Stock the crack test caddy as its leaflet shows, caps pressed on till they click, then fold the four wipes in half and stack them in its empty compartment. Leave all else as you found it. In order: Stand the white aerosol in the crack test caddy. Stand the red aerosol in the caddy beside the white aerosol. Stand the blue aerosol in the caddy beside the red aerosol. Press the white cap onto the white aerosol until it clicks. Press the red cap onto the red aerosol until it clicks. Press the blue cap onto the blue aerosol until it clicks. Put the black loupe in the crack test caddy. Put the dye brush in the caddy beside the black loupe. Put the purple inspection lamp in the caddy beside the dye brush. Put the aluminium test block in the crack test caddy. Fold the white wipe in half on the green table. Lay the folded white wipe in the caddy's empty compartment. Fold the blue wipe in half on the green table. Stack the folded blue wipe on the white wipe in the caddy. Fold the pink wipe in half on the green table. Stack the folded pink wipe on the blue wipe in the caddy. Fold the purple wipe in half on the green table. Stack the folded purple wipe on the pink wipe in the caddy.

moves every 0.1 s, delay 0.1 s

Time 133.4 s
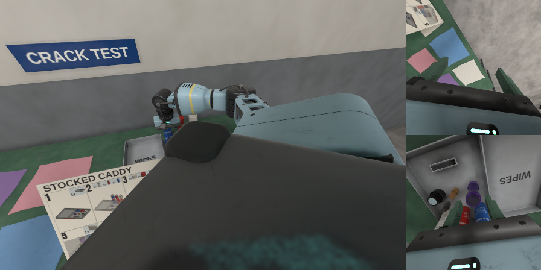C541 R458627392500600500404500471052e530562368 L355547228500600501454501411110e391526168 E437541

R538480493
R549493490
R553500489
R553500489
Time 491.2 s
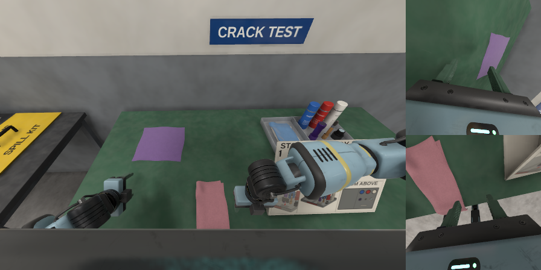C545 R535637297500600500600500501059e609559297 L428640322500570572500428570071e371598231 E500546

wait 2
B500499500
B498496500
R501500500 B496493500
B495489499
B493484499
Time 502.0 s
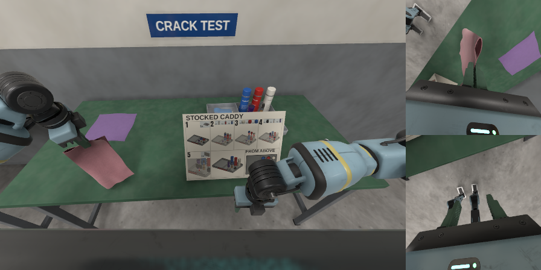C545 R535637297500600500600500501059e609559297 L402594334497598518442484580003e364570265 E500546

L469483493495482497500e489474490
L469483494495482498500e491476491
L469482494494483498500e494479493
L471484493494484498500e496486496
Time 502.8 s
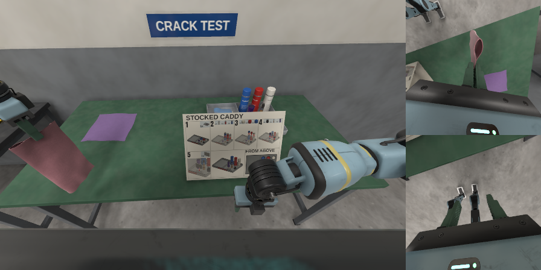C545 R535637297500600500600500501059e609559297 L378581329499600501411499546003e357553259 E500546

hold
hold
hold
hold
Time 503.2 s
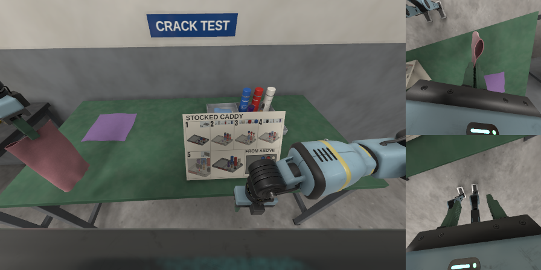C545 R535637297500600500600500501059e609559297 L376579329500600500410500543003e357552259 E500546

hold
hold
hold
hold
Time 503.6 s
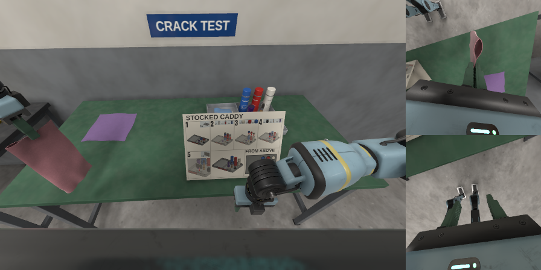C545 R535637297500600500600500501059e609559297 L376579329500600500410500543003e357552259 E500546

B501500494
B503499482
L500500500 B505498468
B507497455
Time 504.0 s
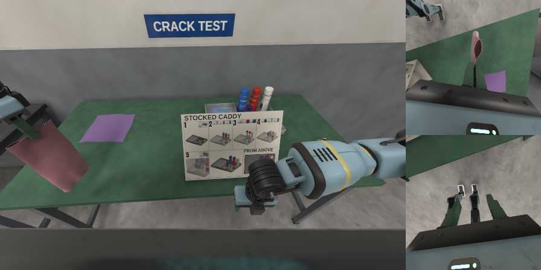C545 R536637297500600500600500501059e610559297 L376579329500600500410500543003e358552259 E500546

B508496443
B510495435
B511494429
B511494427
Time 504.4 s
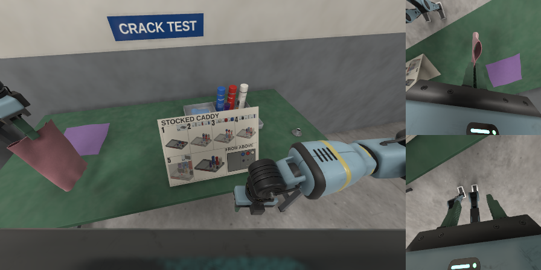C545 R536637297500600500600500501059e610559297 L376580329500600500410500543003e357552259 E500546

B510494429
B510495433
B509496440
B507497450
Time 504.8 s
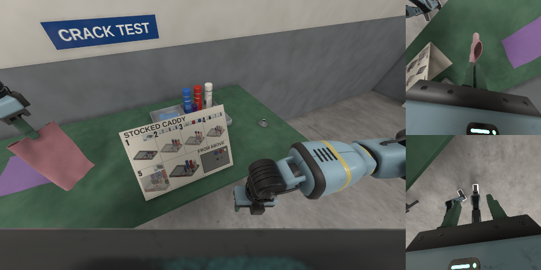C545 R535637297500600500600500501059e609559297 L376579329500600500410500543003e357552259 E500546

B505497462
B504498476
B502499489
B502501491
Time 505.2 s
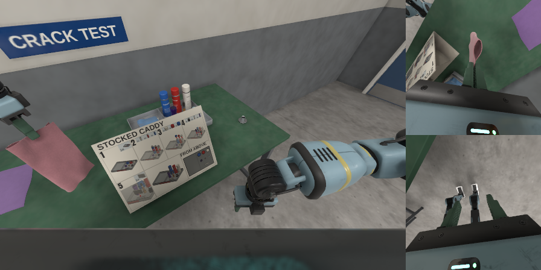C545 R535637297500600500600500501059e609559297 L376579328500600500410500543003e357552259 E500546

B506503480
B512506465
B516508451
B520509440
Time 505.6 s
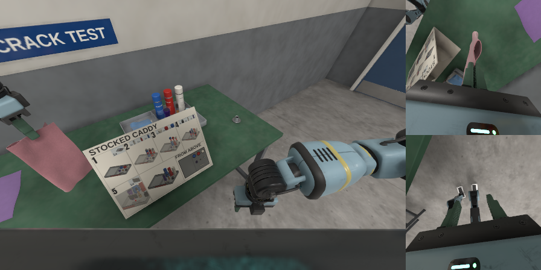C545 R535637297500600501600500501059e609559298 L376579329500600500410500543003e357552260 E500546

B522509433
B524509429
B524510427
B523510429
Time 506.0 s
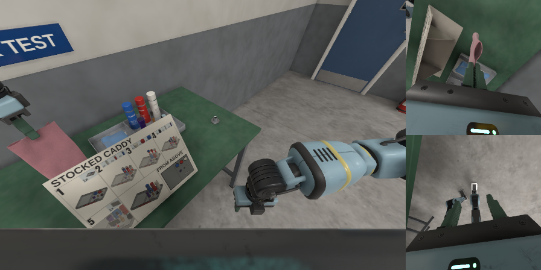C545 R536637297500600500600500501059e611559295 L376580329500600500410500543003e358552264 E500546

B521509434
B519508443
B515506454
B510504467
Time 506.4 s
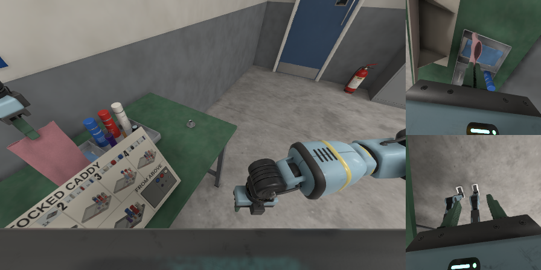C545 R536637297500600500600500501059e611559295 L376580329500600500410500543003e358552262 E500546

B506503481
hold
hold
hold
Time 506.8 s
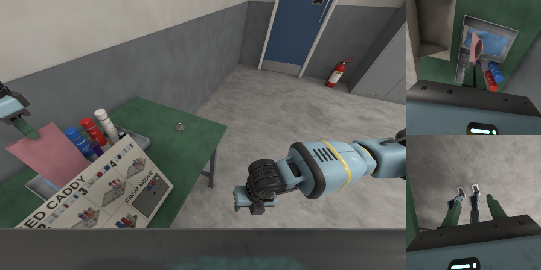C545 R535637297500600500600500501059e609559297 L376579328500600500410500543003e357552259 E500546

hold
hold
hold
hold
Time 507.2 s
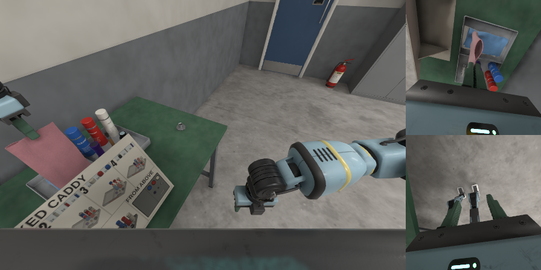C545 R535637297500600500600500501059e609559297 L376579329500600500410500543003e357552259 E500546

hold
hold
hold
hold
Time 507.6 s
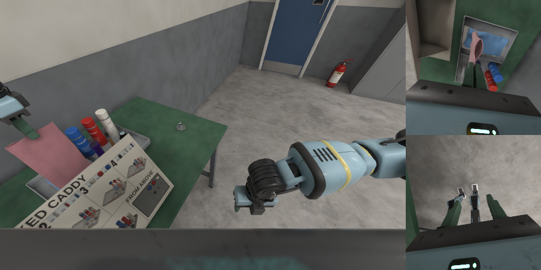C545 R535637297500600500600500501059e609559297 L376579329500600500410500543003e357552259 E500546

L492500503501500501500
L483501506501500503500
L472501511502500504500
L464501515503500506500
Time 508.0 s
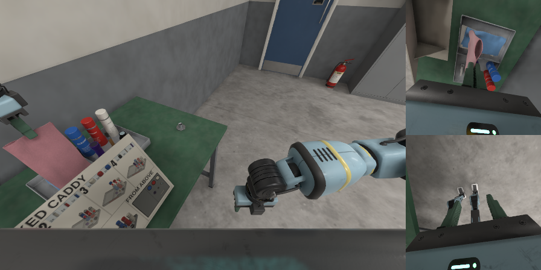C545 R535637297500600500600500501059e609559297 L372580330498600501409498542003e357552259 E500546

L458501517503500507500
L457502517504501508500
L456502517504501508500
L456501517504500508500
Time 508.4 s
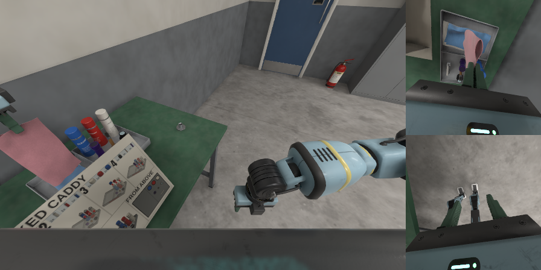C545 R535637297500600500600500501059e609559297 L356580337489599505410488542003e358552261 E500546

L458502517503500507500
L462503516503500507500
L468505514503500507500
L472506513503500506500
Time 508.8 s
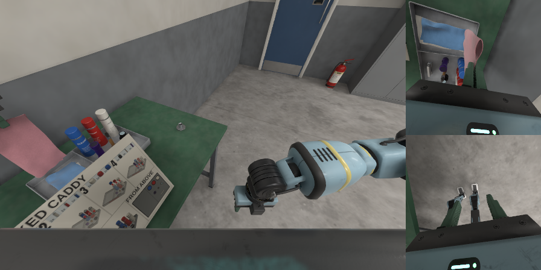C545 R535637297500600500600500501059e609559297 L339581343481598509412479542003e360552266 E500546

L474507512503500505500
L476508511502500505500
L478510510502500504500
L483512509502501504500
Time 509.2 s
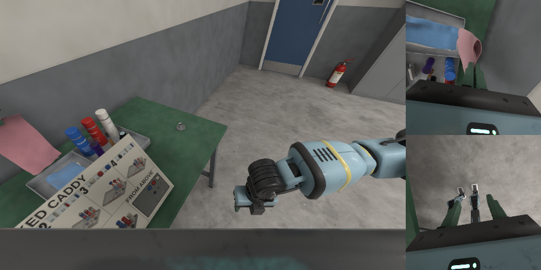C545 R535637297500600500600500501059e609559297 L326584349472595513414469541003e362552270 E500546

L489514506
L495517503
L498518501
L499518500
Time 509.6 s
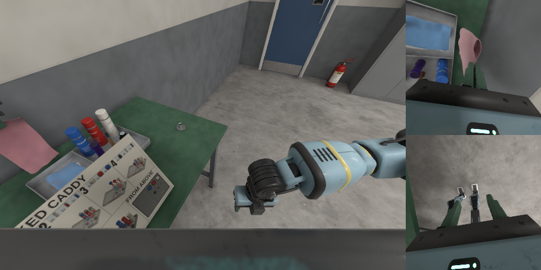C545 R535637297500600500600500501059e609559297 L321590352469594515415466541003e364554272 E500546

L499516500
L499514500
L500508501
hold
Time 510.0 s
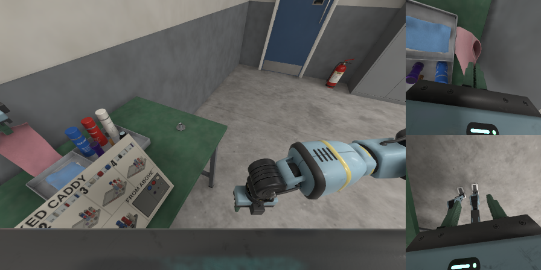C545 R535637297500600500600500501059e609559297 L320598352469594515415466541003e364557272 E500546

hold
hold
hold
hold
